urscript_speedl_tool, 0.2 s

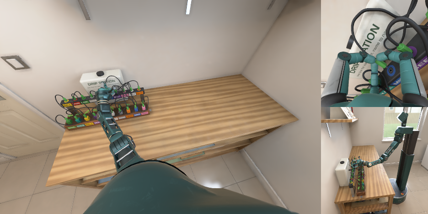R -389 505 604, -21 20 96, 4 98 -20, 6, tips 0 -7 133, 12 7 137, -12 7 137. Base. Camera 711, 0 77 64, 100 0 0

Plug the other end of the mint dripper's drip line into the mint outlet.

speedl(in_tool([0.000, 0.025, 0.001, 0.00, 0.00, 0.00]), a=5)
rq_move(255)
set_thumb([0.000, 0.000, 0.000])
set_index([0.000, 0.000, 0.000])
set_middle([0.000, 0.000, 0.000])
set_base([0.000, 0.000, 0.00])
